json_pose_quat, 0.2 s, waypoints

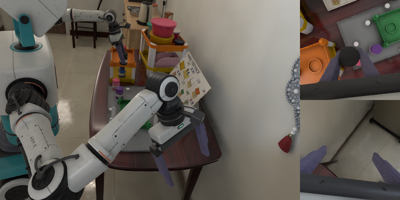R 427 -546 1110, 33 -26 -91, -94 -22 -27, 128. L 566 340 986, 29 -18 -94, -49 -87 1, 45. Base. Camera 94 -864 1626, 41 71 -58, 90 -42 12
{"right": {"position": [0.427, -0.546, 1.110], "rotation": [0.003, -0.752, 0.623, -0.216], "gripper": 0.128}, "left": {"position": [0.566, 0.340, 0.986], "rotation": [0.049, 0.952, -0.251, 0.165], "gripper": 0.045}, "base": [0.000, 0.000, 0.000]}

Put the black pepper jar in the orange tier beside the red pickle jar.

{"right": {"position": [0.427, -0.546, 1.109]}, "left": {"position": [0.587, 0.400, 0.990], "rotation": [0.044, 0.952, -0.251, 0.167], "gripper": 0.035}}
